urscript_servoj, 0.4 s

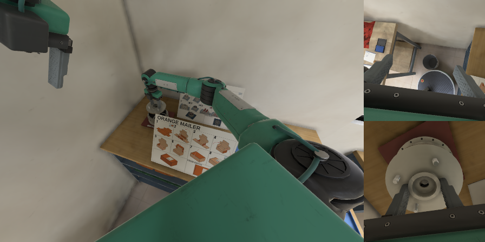R joints 76 21 -80 54 -104 86 95, 768 -202 151, 0 0 -100, -89 -46 0, 55. L joints 151 15 -106 107 134 -115 -66, 378 99 619, 10 59 -80, 64 -66 -40, 110. Torso joints 806. Base. Head -30 49. Camera 124 -41 714, 57 -33 -75, -50 -87 0
servoj([1.3208, 0.3726, -1.4008, 0.9402, -1.8119, 1.4938, 1.6555]) # right
rq_move(128) # right
servoj([2.6415, 0.2660, -1.8416, 1.8589, 2.3343, -2.0073, -1.1523]) # left
rq_move(0) # left
set_torso([0.806])
set_base([0.000, 0.000, 0.0000])
set_head([-0.5205, 0.8506])

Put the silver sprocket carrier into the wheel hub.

servoj([1.3130, 0.3748, -1.4025, 0.9430, -1.8147, 1.4860, 1.6570]) # right
rq_move(150) # right
set_base([0.000, 0.000, -0.0001])
set_head([-0.5183, 0.8510])
